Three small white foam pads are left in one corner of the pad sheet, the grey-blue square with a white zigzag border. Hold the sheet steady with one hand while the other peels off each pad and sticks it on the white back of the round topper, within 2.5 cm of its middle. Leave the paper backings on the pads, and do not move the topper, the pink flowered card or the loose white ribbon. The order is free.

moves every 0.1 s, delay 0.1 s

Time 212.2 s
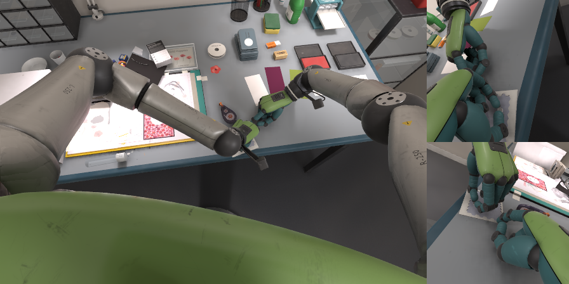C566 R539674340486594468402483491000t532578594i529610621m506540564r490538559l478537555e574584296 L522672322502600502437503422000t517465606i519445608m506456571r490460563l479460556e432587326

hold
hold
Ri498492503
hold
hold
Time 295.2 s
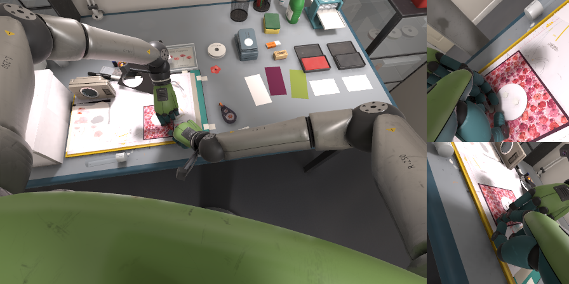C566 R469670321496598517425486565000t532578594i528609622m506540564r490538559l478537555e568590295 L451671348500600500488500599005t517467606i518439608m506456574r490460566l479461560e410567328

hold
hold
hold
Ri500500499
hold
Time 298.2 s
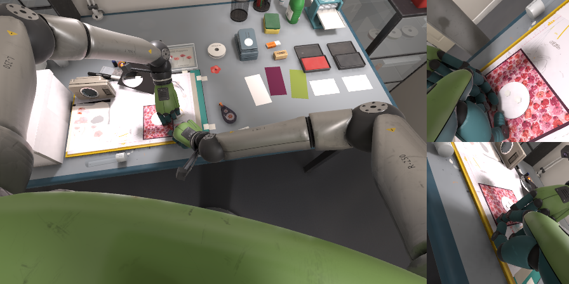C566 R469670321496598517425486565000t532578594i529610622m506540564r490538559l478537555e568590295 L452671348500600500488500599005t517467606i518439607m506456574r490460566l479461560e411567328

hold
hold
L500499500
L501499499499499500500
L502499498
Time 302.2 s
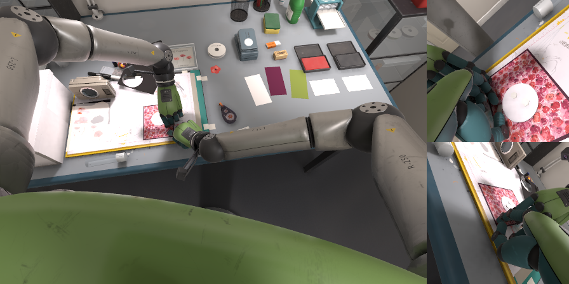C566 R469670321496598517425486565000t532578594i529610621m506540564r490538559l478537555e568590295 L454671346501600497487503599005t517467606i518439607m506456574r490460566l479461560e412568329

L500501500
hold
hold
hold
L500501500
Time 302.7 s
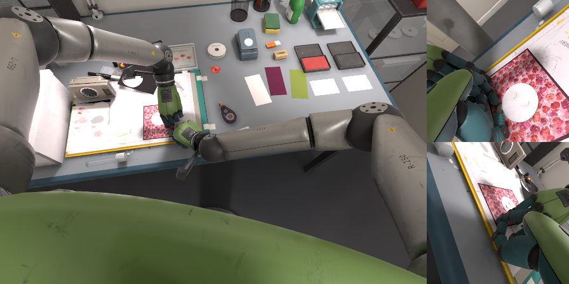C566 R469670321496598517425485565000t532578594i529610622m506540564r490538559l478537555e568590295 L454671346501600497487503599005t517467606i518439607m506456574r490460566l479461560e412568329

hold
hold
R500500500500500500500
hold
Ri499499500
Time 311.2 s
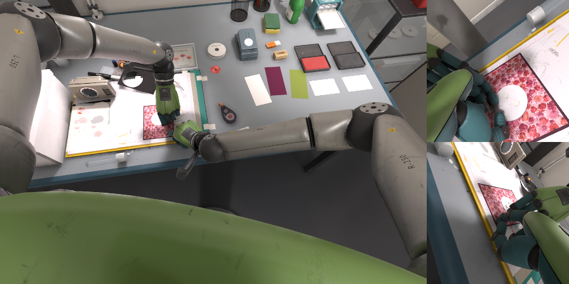C566 R469670321496598518425485565000t532578594i529610621m506540564r490538559l478537555e568590295 L450671348491600500487499599005t518468606i518439607m506456574r490460566l479461560e413567329

hold
Ri499500500
hold
hold
hold
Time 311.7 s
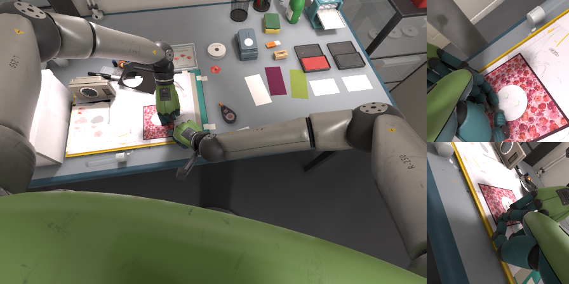C566 R469670321496598517425485565000t532578594i528610621m506540564r490538559l478537555e568590295 L450671348491600500487499599005t518468606i518439607m506456574r490460566l479461560e413567329

hold
hold
hold
hold
Ri501500500
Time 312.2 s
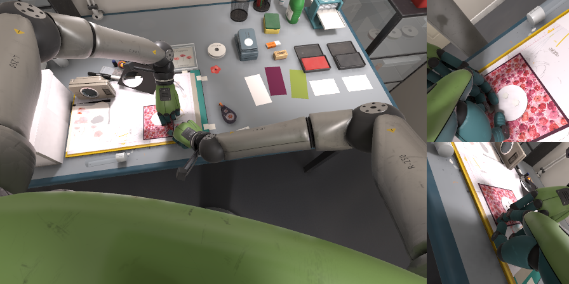C566 R469670321496598517425485565000t532578594i528610621m506540564r490538559l478537555e568590295 L450671348491600500487499599005t518468606i518439607m506456574r490460566l479461560e413567329

hold
hold
Ri500499501
hold
hold
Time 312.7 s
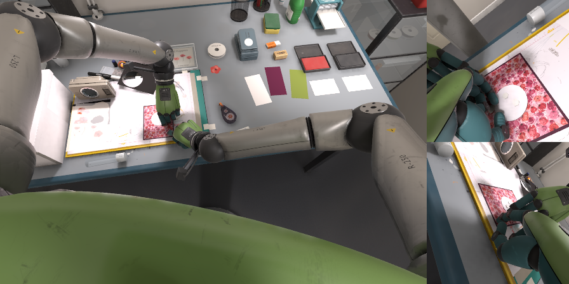C566 R469670321496598518425485565000t532578594i529610621m506540564r490538559l478537555e568590295 L450671348491600500487499599005t518468606i518439607m506456574r490460566l479461560e413567329

hold
Ri500501500
hold
Ri500501499
Ri500501499
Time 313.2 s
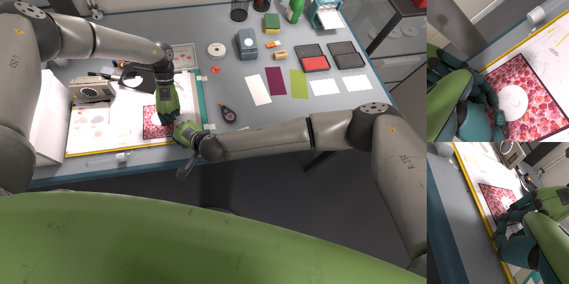C566 R469670321496598518425485565000t532578594i529611622m506540564r490538559l478537555e568590295 L450671348491600500487499599005t518468606i518439607m506456574r490460566l479461560e413567329

hold
Ri500498500
Ri500498501
hold
hold
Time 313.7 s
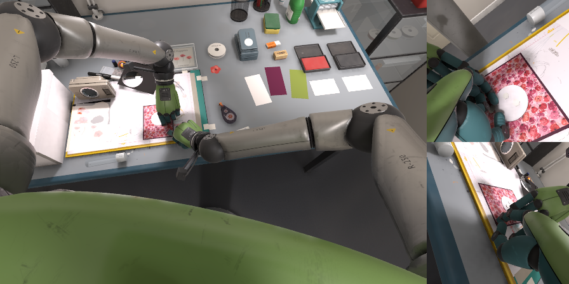C566 R469670321496598517425485565000t532578594i529610621m506540564r490538559l478537555e568590295 L450671348491600500487499599005t518468606i518439607m506456574r490460566l479461560e413567329

hold
hold
hold
Ri499499500 L500501500
hold
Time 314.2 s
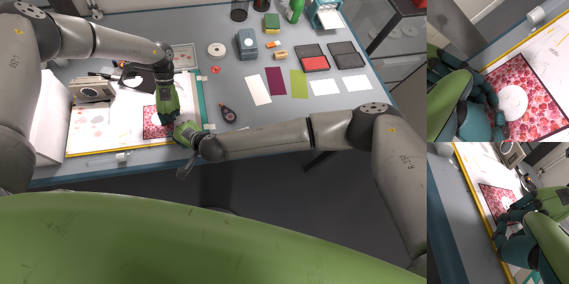C566 R469670321496598518425485565000t532578594i529610621m506540564r490538559l478537555e568590295 L450671348491600500487499599005t518468606i518439607m506456574r490460566l479461560e413567329

hold
Ri500499500
hold
L500501500
hold
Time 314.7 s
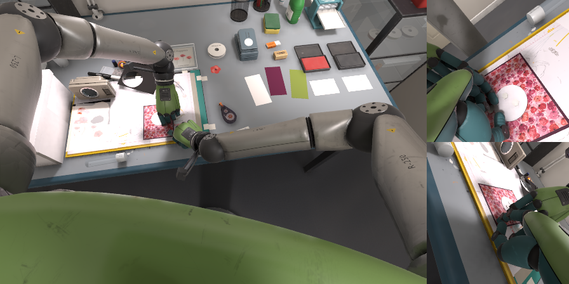C566 R469670321496598517425485565000t532578594i528610621m506540564r490538559l478537555e568590295 L450671348491600500487499599005t518468606i518439607m506456574r490460566l479461560e413567329

hold
Li500500501
hold
Lt500499500
Ri501499501
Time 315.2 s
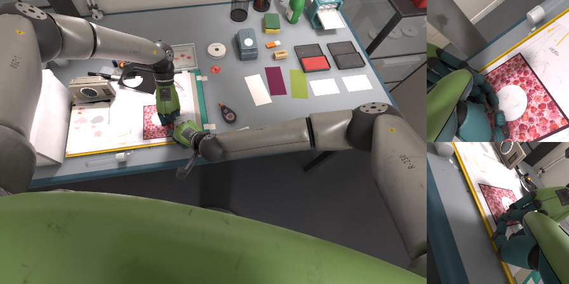C566 R469670321496598517425485565000t532578594i528610621m506540564r490538559l478537555e568590295 L450671348491600500487499599005t518468606i518439608m506456574r490460566l479461560e413567329

hold
hold
hold
hold
hold
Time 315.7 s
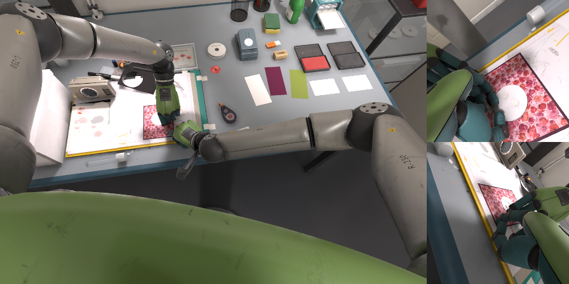C566 R469670322496598518425485565000t532578594i529609622m506540564r490538559l478537555e568590295 L450671348491600499487499599004t518467606i518439608m506456574r490460566l479461560e413567329

Lt500501500
hold
hold
Li499499500
Ri500500499
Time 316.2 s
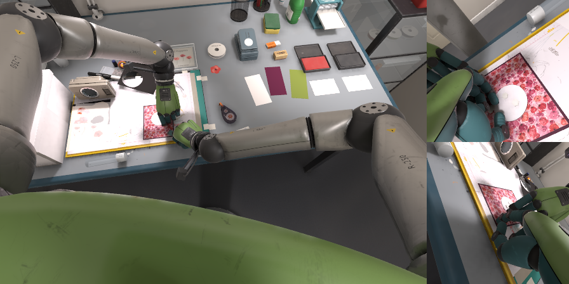C566 R469670321496598518425485565000t532578594i529609622m506540564r490538559l478537555e568590295 L450671348491600499487499599005t518468606i518439608m506456574r490460566l479461560e413567329

hold
hold
Ri499499501
Ri499498501
Ri500499501
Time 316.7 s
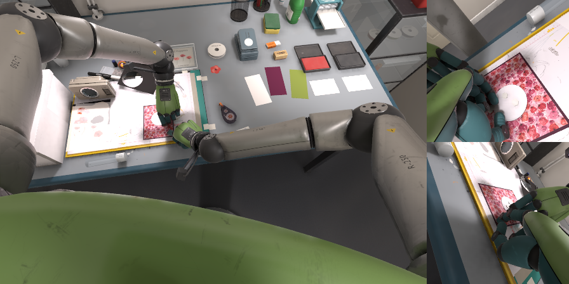C566 R469670321496598517425485565000t532578594i529610621m506540564r490538559l478537555e568590295 L450671348491600499487499599005t518468606i518439607m506456574r490460566l479461560e413567329

hold
hold
Ri500501500 L501500500
Ri500501500 Li500500501
L502500501
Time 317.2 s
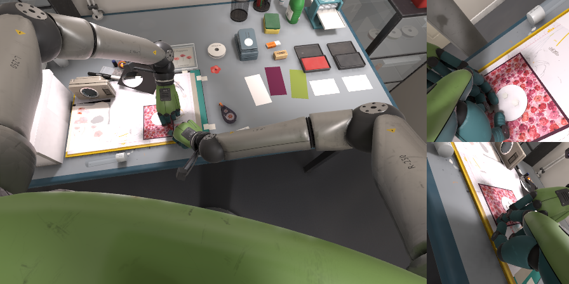C566 R469670321496598518425485565000t532578594i529610622m506540564r490538559l478537555e568590295 L451671348491600499487499599005t518468606i518439608m506456574r490460566l479461560e413567329

hold
hold
L501501501
Ri500500499 Li499500500
hold
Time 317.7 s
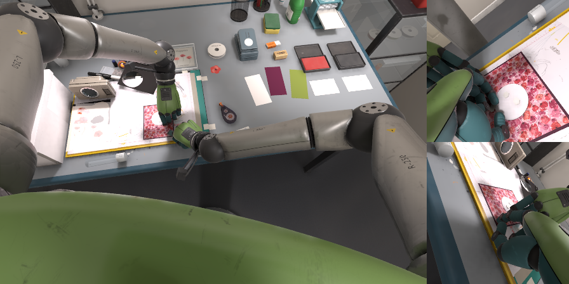C566 R469670321496598518425485565000t532578594i529611621m506540564r490538559l478537555e568590295 L451671348491600499487499599005t518468606i518439608m506456574r490460566l479461560e414567330

Ri500499500
hold
hold
hold
hold
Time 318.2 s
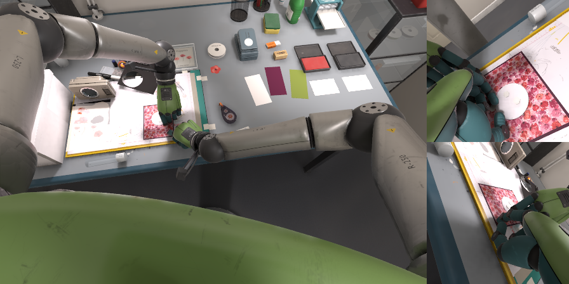C566 R469670321496598517425485565000t532578594i529610621m506540564r490538559l478537555e568590295 L451671348491600499487499599005t518468606i518439608m506456574r490460566l479461560e414567330

hold
hold
hold
hold
hold
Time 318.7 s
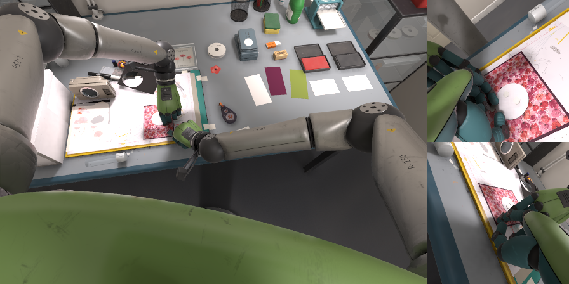C566 R469670321496598517425485565000t532578594i529610621m506540564r490538559l478537555e568590295 L451671348491600499487499599005t518468606i518439608m506456574r490460566l479461560e414567330

hold
Ri500499501
hold
hold
L500500500
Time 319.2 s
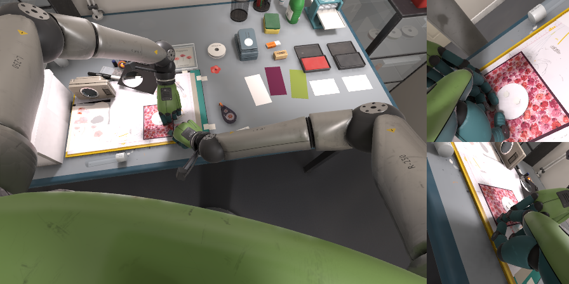C566 R469670321496598518425485565000t532578594i529610622m506540564r490538559l478537555e568590295 L451671348491600499487499599005t518468606i518439608m506456574r490460566l479461560e414567330

Ri501500500
hold
hold
L501500500
L501500501
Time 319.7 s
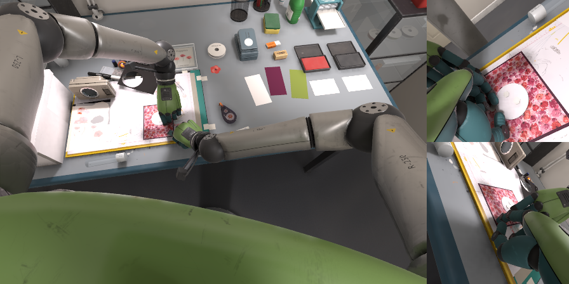C566 R469670321496598518425485565000t532578594i529610622m506540564r490538559l478537555e568590295 L451671348491600500487499599005t518468606i518439608m506456574r490460566l479461560e414567330

Ri500501499 L501500501
L501500501
Ri500500499
Ri500499500
Li500500499
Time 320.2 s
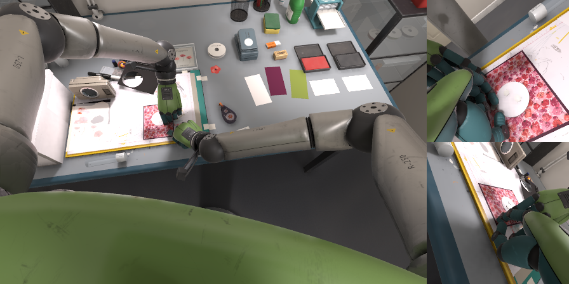C566 R469670321496598517425485565000t532578594i529611621m506540564r490538559l478537555e568590295 L452671349491600499487499599005t518468606i518439608m506456574r490460566l479461560e415567330

hold
Ri500499501
Ri499498501
Ri499499501 Li500500501
hold
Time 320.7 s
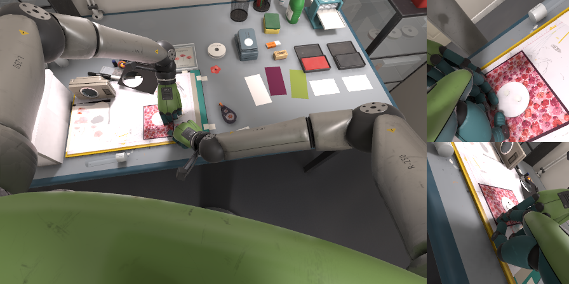C566 R469670321496598517425485565000t532578594i529610621m506540564r490538559l478537555e568590295 L452671349491600500487499599005t518468606i518439607m506456574r490460566l479461560e415567330

hold
hold
Ri500499500
hold
hold
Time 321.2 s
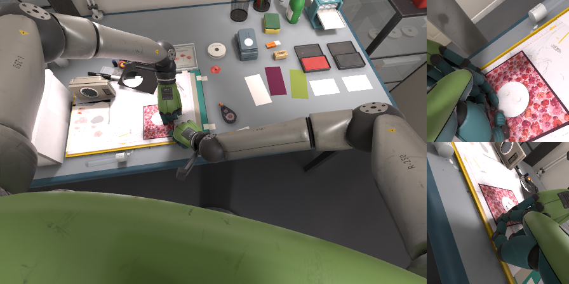C566 R469670321496598518425485565000t532578594i528610621m506540564r490538559l478537555e568590295 L452671349491600500487499599005t518468606i518439608m506456574r490460566l479461560e415567330

hold
hold
hold
L499500499
Ri501499500
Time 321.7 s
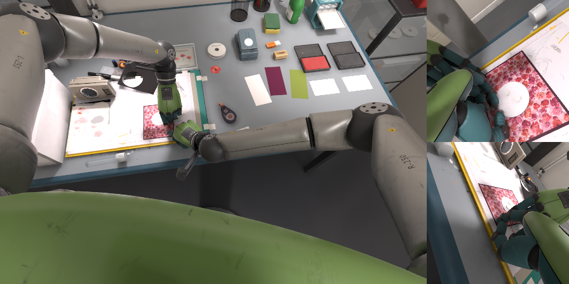C566 R469670321496598517425485565000t532578594i529610621m506540564r490538559l478537555e568590295 L452671349491600500487499599005t518468606i518439608m506456574r490460566l479461560e415567330

L498500499
L498500499
Ri500499501 L499501499
hold
hold
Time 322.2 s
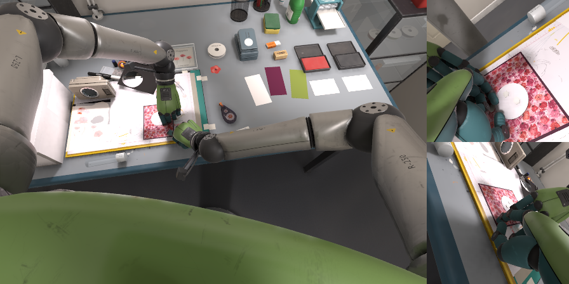C566 R469670321496598518425485565000t532578594i529610621m506540564r490538559l478537555e568590295 L451671348491600500487499599005t518468606i518439608m506456574r490460566l479461560e414567330

hold
Ri499500500
hold
hold
hold
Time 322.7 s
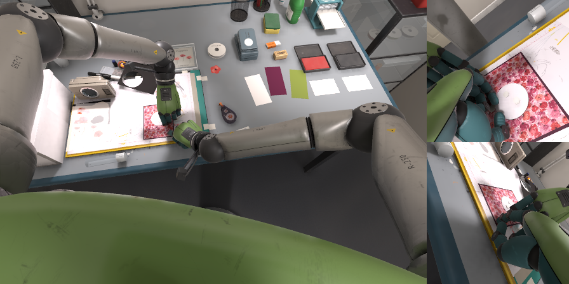C566 R469670321496598518425485565000t532578594i529610622m506540564r490538559l478537555e568590295 L451671348491600499487499599005t518468606i518439608m506456574r490460566l479461560e414567330

hold
hold
hold
hold
hold
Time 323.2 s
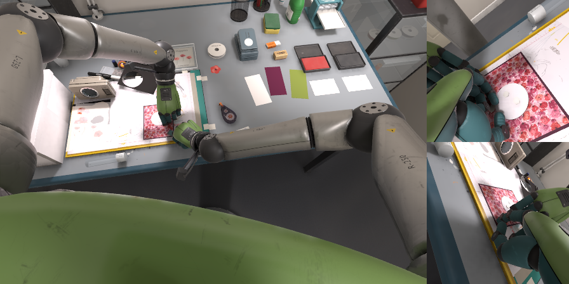C566 R469670321496598518425485565000t532578594i528610622m506540564r490538559l478537555e568590295 L451671348491600499487499599005t518468606i518439608m506456574r490460566l479461560e414567330

Li499499500
Ri501500500
hold
hold
hold
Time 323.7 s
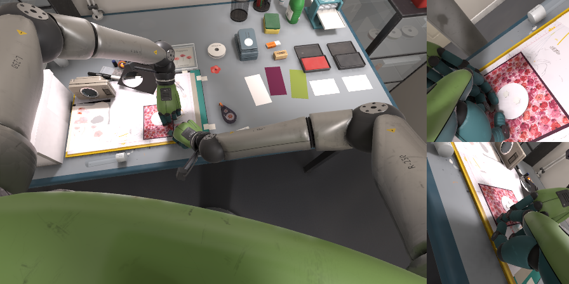C566 R469670321496598518425485565000t532578594i529610622m506540564r490538559l478537555e568590295 L451671348491600500487499599005t518468606i518439608m506456574r490460566l479461560e414567330

L500499500
hold
Ri500500499 L499499500500500503500
L500499500500500506500i500501500
Ri499500500 L501499500499500507500
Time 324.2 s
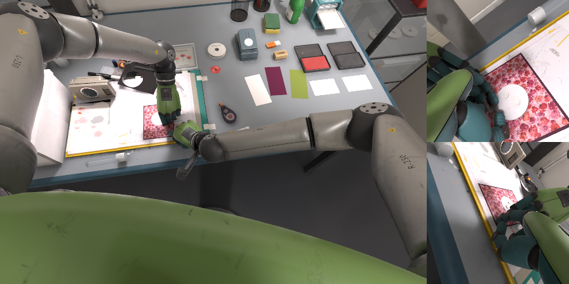C566 R469670321496598518425485565000t532578594i529610621m506540564r490538559l478537555e568590295 L451671348488599499487499599006t518468606i518438608m506456574r490460566l479461560e414567330

L500500500499500508500e510505501
Ri500499501 L500500500499500508500e508507500
L500500500499500507500e508506500
L500501500
hold
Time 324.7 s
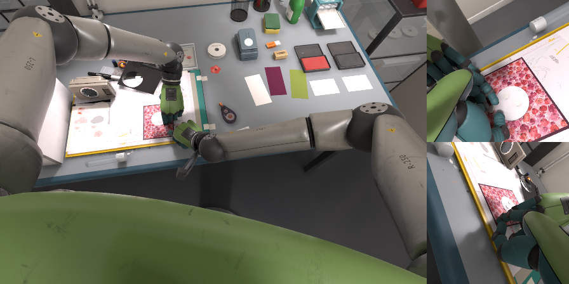C566 R469670321496598517425485565000t532578594i529610621m506540564r490538559l478537555e568590295 L451671348475597498487499599005t518468606i518439608m506456574r490460566l479461560e419569330

hold
L500501500
hold
hold
hold
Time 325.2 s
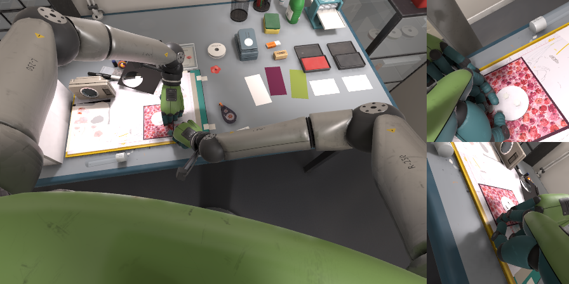C566 R469670321496598518425485565000t532578594i529610621m506540564r490538559l478537555e568590295 L450671348475597498487499599005t518468606i518439608m506456574r490460566l479461560e420570330

hold
hold
hold
hold
Ri499500500
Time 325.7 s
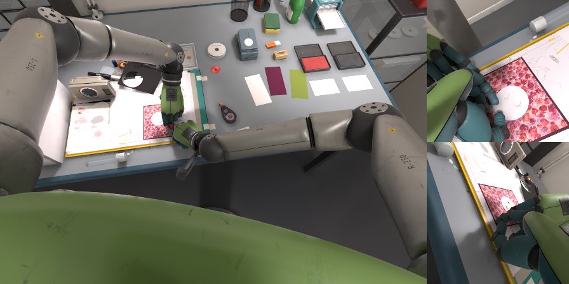C566 R469670321496598518425485565000t532578594i529610621m506540564r490538559l478537555e568590295 L450671348475597498487499599005t518468606i518439608m506456574r490460566l479461560e420570330

hold
hold
L500501500
Ri500499500
hold
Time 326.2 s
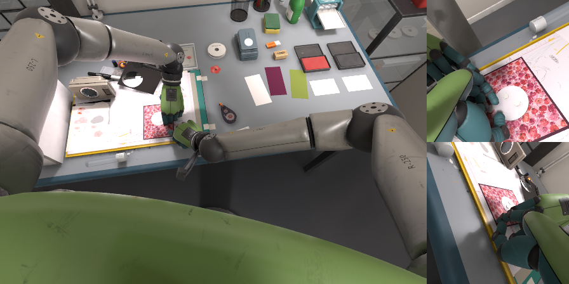C566 R469670321496598517425485565000t532578594i528610621m506540564r490538559l478537555e568590295 L450671348475597498487499599005t518468606i518439608m506456574r490460566l479461560e420570330

hold
Ri501500500
hold
hold
hold
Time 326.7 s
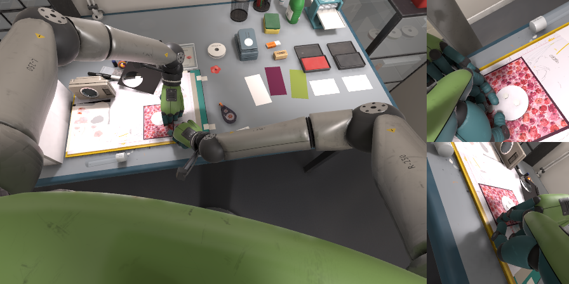C566 R469670321496598517425485565000t532578594i529610621m506540564r490538559l478537555e568590295 L450671348475597498487499599005t518468606i518439608m506456574r490460566l479461560e420570330

hold
hold
hold
Ri500499501 Li500499500
hold
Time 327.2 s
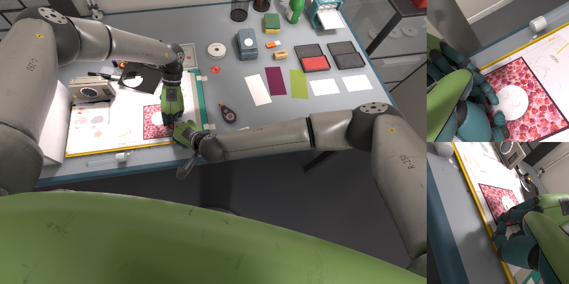C566 R469670321496598517425485565000t532578594i529610621m506540564r490538559l478537555e568590295 L450671348475597498487499599005t518468606i518439608m506456574r490460566l479461560e420570330

hold
Li500501500
hold
Ri500500499
hold
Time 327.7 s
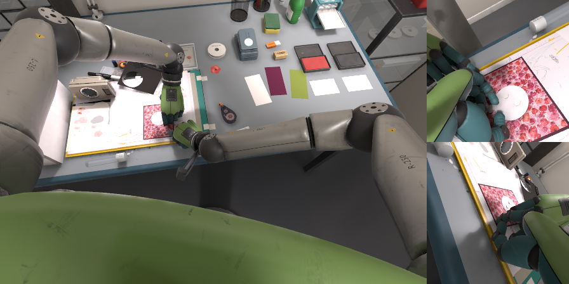C566 R469670321496598518425485565000t532578594i529610622m506540564r490538559l478537555e568590295 L450671348475597498487499599005t518468606i518439608m506456574r490460566l479461560e420570330

hold
Ri500499500
Ri499498501
hold
L501500500
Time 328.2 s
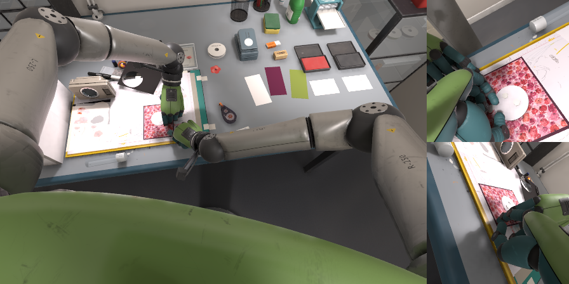C566 R469670321496598517425485565000t532578594i529609621m506540564r490538559l478537555e568590295 L450671348475597498487499599005t518468606i518439608m506456574r490460566l479461560e420570330

Ri500499501
L501500501
L501500501
Ri501500500 L502500501
hold
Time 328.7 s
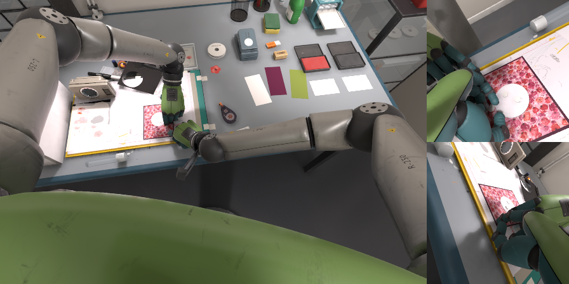C566 R469670321496598518425485565000t532578594i528609622m506540564r490538559l478537555e568590295 L451671348475597498487499599005t518468606i518439608m506456574r490460566l479461560e420570331

L501500501
L501500501
hold
hold
hold
